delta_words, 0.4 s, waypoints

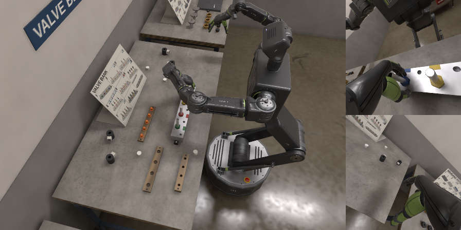R 302 994 1475, 1 100 0, -97 1 24, 96, tips 15 -12 123, 23 106 124, 6 106 125, -10 40 66, -21 39 60. L 78 1147 1061, -1 100 0, -96 -1 -26, 38, tips 15 -21 125, 24 -74 125, 7 -74 125, -10 -41 61, -22 -40 55. Base. Camera 1212, 0 80 61, 100 1 0

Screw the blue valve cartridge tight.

R away 1 tipaway 0t500500500i499500500m499500500r500500500l500500500 L right 2 up 1 away 1 ccw 50 close 1t500501500i500500500m500500500r500500504l501501503 B500500500
